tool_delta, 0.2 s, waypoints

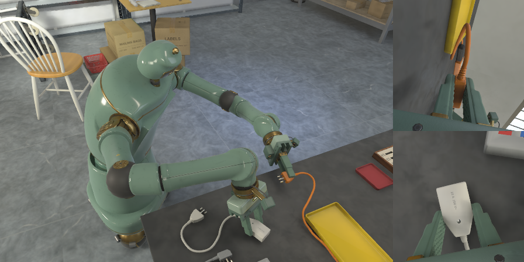R 156 713 447, 24 94 -22, -70 1 -71, 37. L 286 680 598, 19 20 -96, 7 -98 -19, 13. Camera 741, 0 64 77, 100 0 0

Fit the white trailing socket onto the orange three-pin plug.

R496474481508498486489 L500500500500500500487
